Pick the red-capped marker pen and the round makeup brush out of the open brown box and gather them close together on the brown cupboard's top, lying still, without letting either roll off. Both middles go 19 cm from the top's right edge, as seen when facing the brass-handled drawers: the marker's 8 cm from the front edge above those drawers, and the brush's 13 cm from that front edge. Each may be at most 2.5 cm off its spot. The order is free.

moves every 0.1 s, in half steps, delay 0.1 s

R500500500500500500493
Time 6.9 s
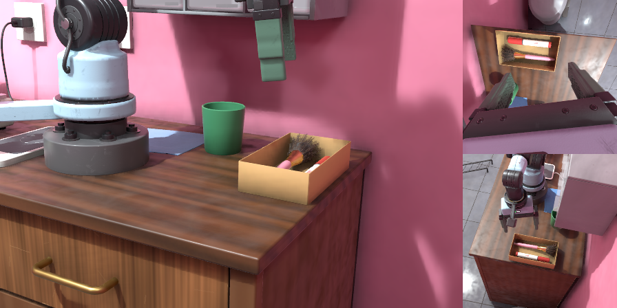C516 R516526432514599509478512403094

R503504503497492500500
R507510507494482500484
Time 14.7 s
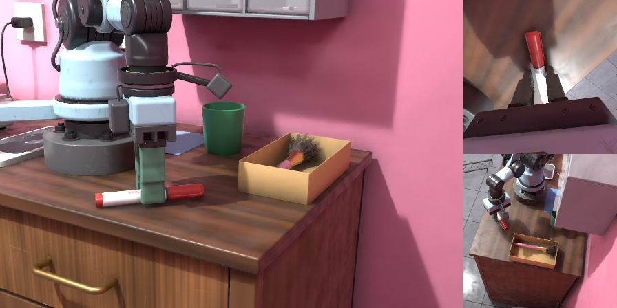C516 R476566419500600500530500405025

R500496500
R500480500
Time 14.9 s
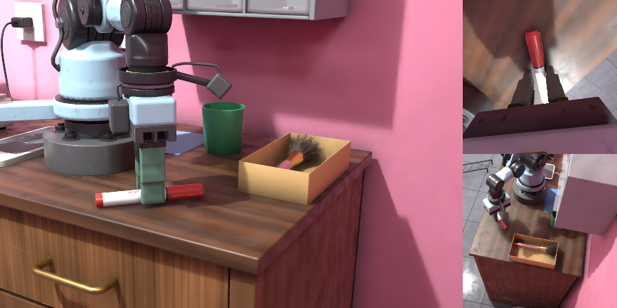C516 R476566419500600500530500405025

R500462500500498500500
R503452503501484501500
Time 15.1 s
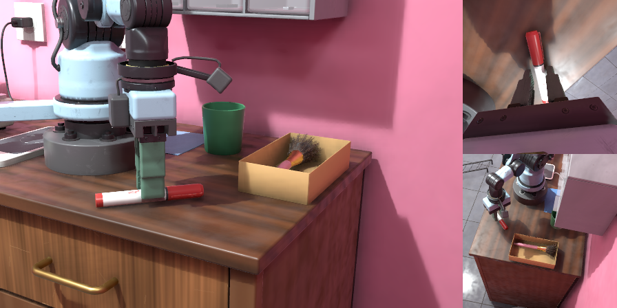C516 R476562419500600500531500405025

R508450506501472501500
R521454511503464503500
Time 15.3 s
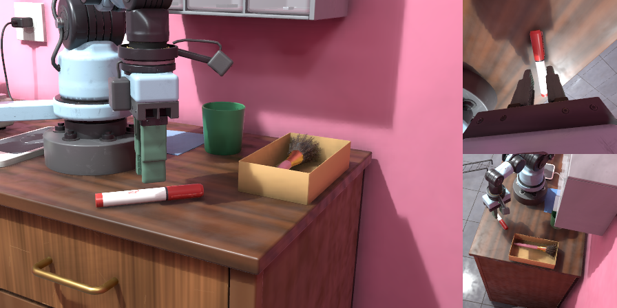C516 R477556420499600501540501408025

R536460519504462502500
R559474531504462502500
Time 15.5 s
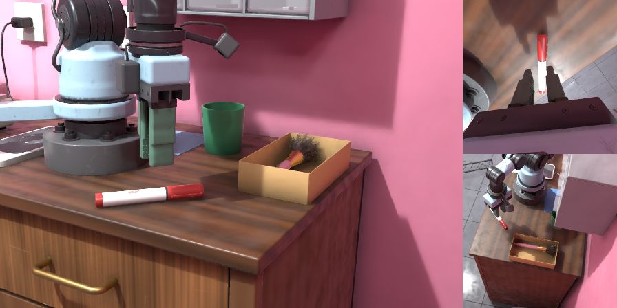C516 R480552422498600502552502415025

R580488542503464500500
R591496548501468501500
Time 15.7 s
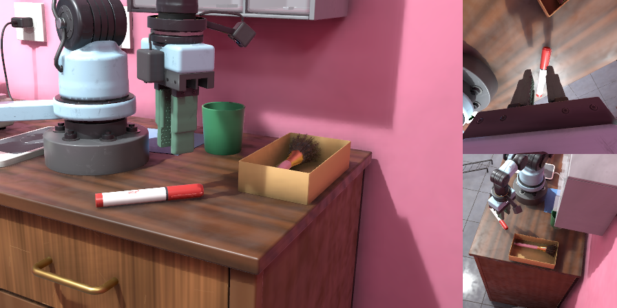C516 R488551426497600502563504422025

R593498551503468500500
R596500551503468500500
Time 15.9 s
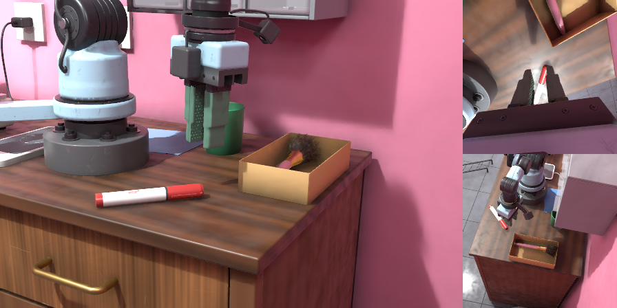C516 R498550432496600502571504430025

R595502550503470500500
R591502548504470502500
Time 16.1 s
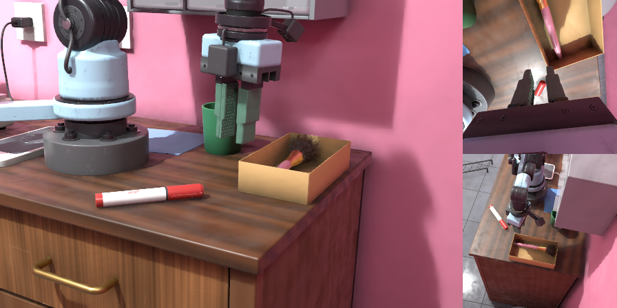C516 R507550437495600502579505439025

R582500545504474502500
R564500534503480500500
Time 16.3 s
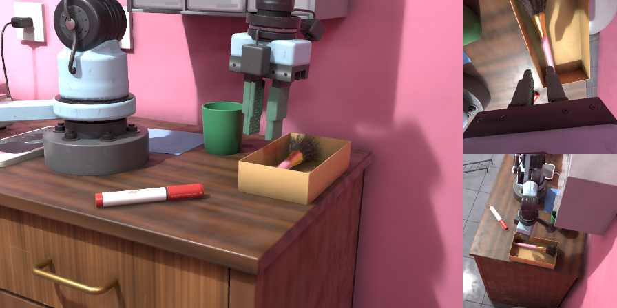C516 R512551440495600503582506444025

R501498499499500501500
hold
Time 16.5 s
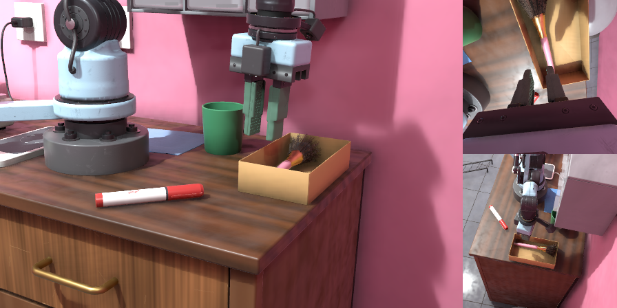C516 R512550440494600503582506444025

hold
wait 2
R511504506499496501500
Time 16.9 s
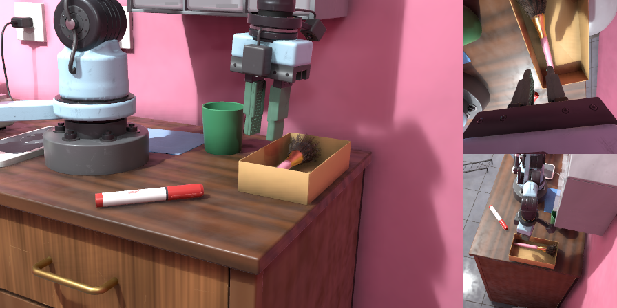C516 R512550440494600503582506444025

R523510514500494500500
R538514525500490500500
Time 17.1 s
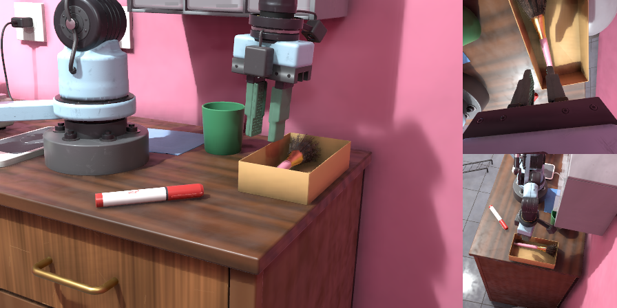C516 R514552441495600504584506446025

R542514530496488501500
R533514522497490500500
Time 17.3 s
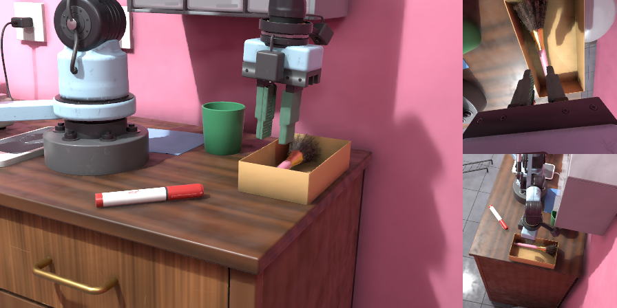C516 R519553444495600503586506449025

R522514513499494499500
R511536506500496500500
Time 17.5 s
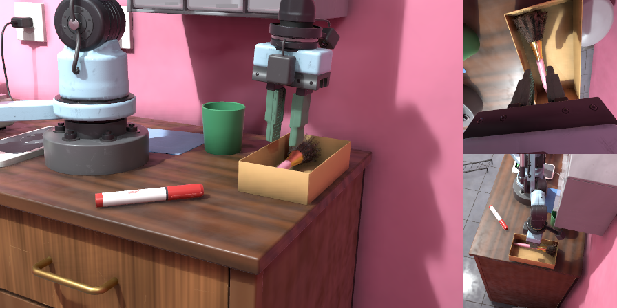C516 R521555445495600502587505451025

R501558504
R499552501
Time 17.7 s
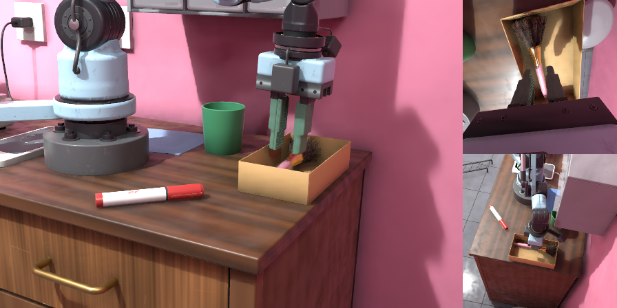C516 R521561446495600502588505452025

R499532501
hold
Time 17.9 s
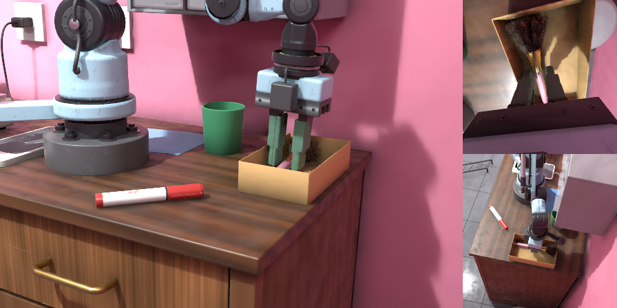C516 R521564446495600502588505452025

R500504500
hold
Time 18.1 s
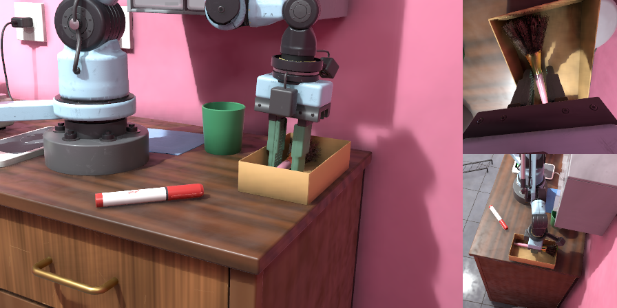C516 R521565446495600502588505452025

R500500500500500500475
hold
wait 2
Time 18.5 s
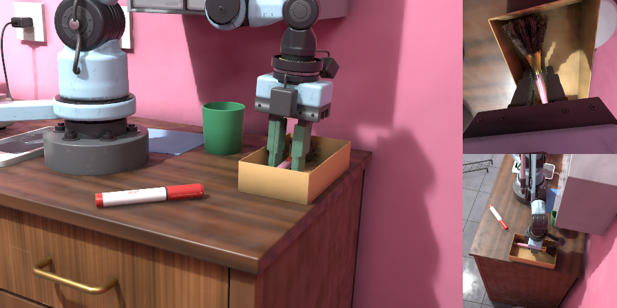C516 R521565446495600502588505452022

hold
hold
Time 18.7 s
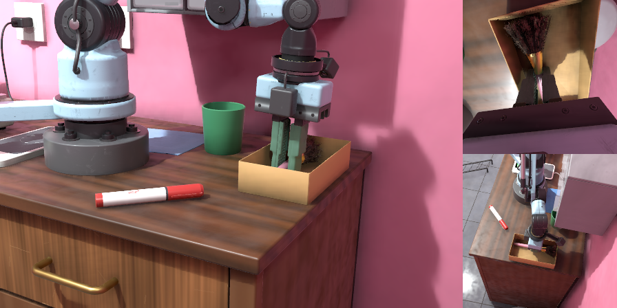C516 R521565446495600502588505452014

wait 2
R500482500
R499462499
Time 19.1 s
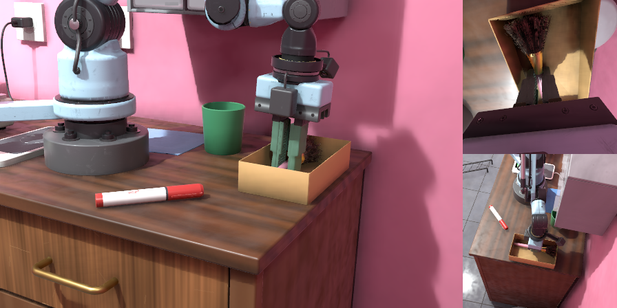C516 R521564446495600502588505452014

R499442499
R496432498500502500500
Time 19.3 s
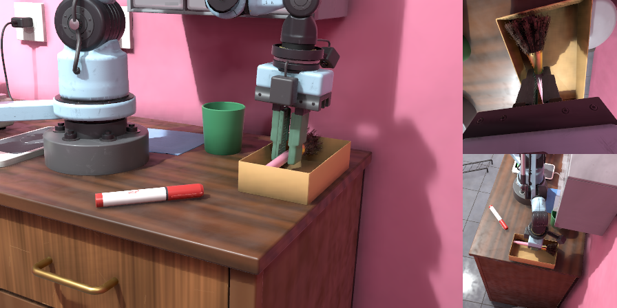C516 R521558446495600502588505452015

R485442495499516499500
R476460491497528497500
